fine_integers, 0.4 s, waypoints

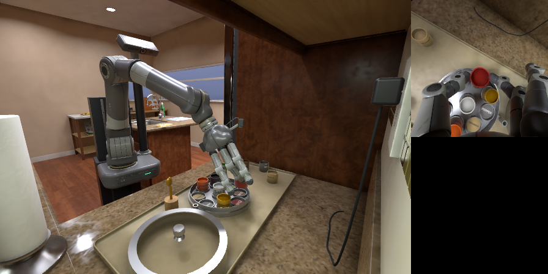R 690 215 113, 50 28 -82, 64 -76 13, 38, tips 0 -32 176, 30 104 172, 0 30 178, -30 99 175. Camera 1065 -210 371, -77 59 -24, 61 79 -1
69046,21473,11273,-27204,-10522,-9064,3819,0,-3154,17569,3034,10425,17208,0,2995,17759,-3034,9898,17500

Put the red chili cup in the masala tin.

69093,20141,10046,-27229,-10518,-9012,2331,0,-2336,17382,3034,9789,17470,0,1810,17470,-3034,9812,17551
